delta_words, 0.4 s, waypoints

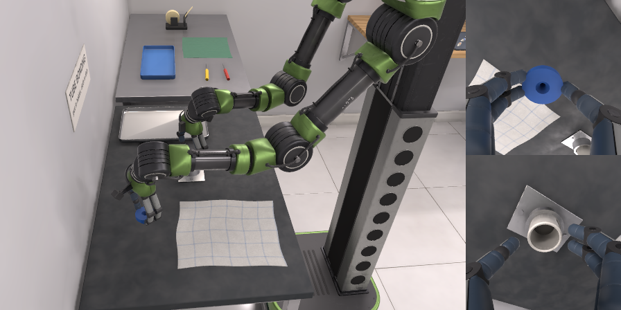R -97 868 1143, 0 100 -2, 68 -2 -73, 62, tips 0 -40 145, 12 39 146, -12 39 146. L -199 831 814, 0 100 1, -68 0 73, 43, tips 0 31 145, 12 -29 146, -12 -30 146. Base. Camera 949, 3 61 79, 100 -5 0

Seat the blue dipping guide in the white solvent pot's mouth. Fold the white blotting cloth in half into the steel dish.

R right 119 up 38 away 73 tipaway 1 ccw 19 close 2t500501500i500499500m500499500 L right 46 up 2 away 148 ccw 3 close 15t500482496i500514496m500516496
